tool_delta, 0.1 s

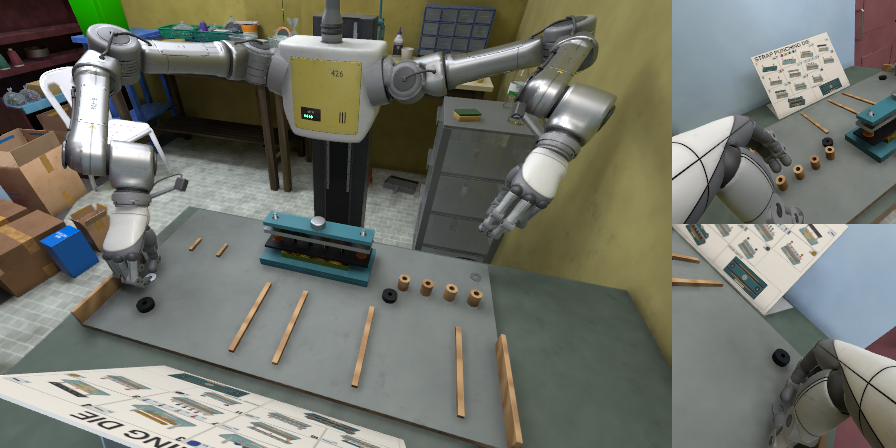R -375 501 440, 1 100 -6, -1 -6 -100, 7, tips 17 33 123, 19 65 125, 7 47 80, -11 43 72. L 298 364 473, -33 94 9, 42 6 91, 49, tips 13 -18 134, 25 -83 135, 7 -84 136, -11 -43 71. Base. Camera 517, 1 63 78, 100 -2 0

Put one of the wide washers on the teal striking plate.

R500500501500500500493t501507497i502493496m500500496r500500497 L500500500t500500500i500499500m500501500r500499499 B500500500
